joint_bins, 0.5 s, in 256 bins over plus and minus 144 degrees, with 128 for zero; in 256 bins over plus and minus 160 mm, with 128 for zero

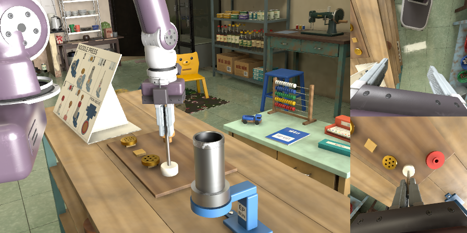R joints 55 27 33 104 0 16 147, 255 -462 966, 0 0 -100, -38 -93 0, 9. L joints -38 22 -11 114 0 55 38, 348 -39 1193, 0 0 -100, 0 100 0, 94. Torso joints 826. Base. Camera -552 -321 1287, 92 -19 -33, -22 -97 -6

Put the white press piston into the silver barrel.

133 117 125 135 128 135 107 0 128 128 128 128 128 128 128 255 128 128 128 128
